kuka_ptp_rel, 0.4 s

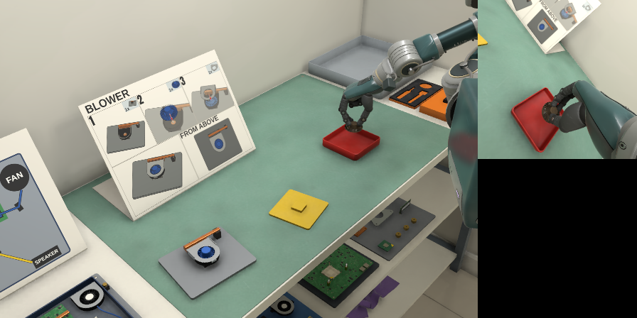R joints 63 131 -90 138 -118 31 -142, 267 -433 80, 1 -1 -100, 97 -23 1, 12, tips 16 34 124, 24 61 125, 7 59 125, -10 42 56, -22 42 51. Torso joints 676. Base. Camera 352 823 832, 16 -80 -58, -99 -16 -5

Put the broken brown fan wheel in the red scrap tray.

PTP_REL {A1 1.14, A2 -0.69, A3 -2.30, A4 -0.01, A5 -2.89, A6 -0.15, A7 1.68}
GRIP(0.0)
